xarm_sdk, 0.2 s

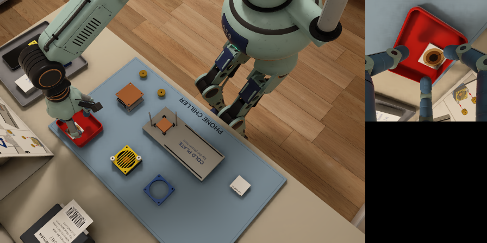R 643 74 56, 0 0 -100, 96 27 0, 52, tips 0 -33 146, 29 17 146, -30 17 147. Base. Camera 602 598 888, -23 -40 -89, -86 51 -1
arm.set_servo_cartesian([643.3, 74.1, 55.6, 179.9, 0.0, 105.8])
arm.set_gripper_position(310)
arm.move_thumb(0.0, -33.4, 146.3)
arm.move_index(29.4, 17.1, 146.4)
arm.move_middle(-29.9, 17.0, 146.5)
base.move(0.0, 0.0, 0.0)

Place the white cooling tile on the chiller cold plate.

arm.set_servo_cartesian([623.3, 98.9, 78.4, 180.0, 0.0, 105.9])
arm.set_gripper_position(309)
arm.move_thumb(0.0, -32.8, 146.4)
arm.move_index(29.3, 17.1, 146.4)
arm.move_middle(-29.0, 16.6, 146.6)
base.move(0.1, 0.0, 0.0)
